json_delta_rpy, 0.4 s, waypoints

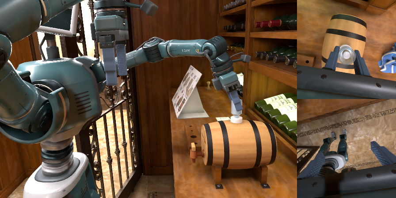R 283 -239 420, 0 0 -100, 0 -100 0, 110. L 619 31 254, 36 0 -93, 1 -100 1, 33. Base. Camera 398 -764 502, -9 96 -26, 100 8 -6

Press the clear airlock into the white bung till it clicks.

{"right": {"position": {"x": 3.3, "y": 0.2, "z": -0.5}, "rotation": {"roll": 0.0, "pitch": 0.2, "yaw": 0.0}}, "left": {"position": {"x": 1.6, "y": 0.4, "z": 2.0}, "rotation": {"roll": -0.4, "pitch": 1.1, "yaw": 0.1}, "grip": 0.00}, "base": {"forward": 0.7, "left": -0.1, "turn_left": 0.0}}
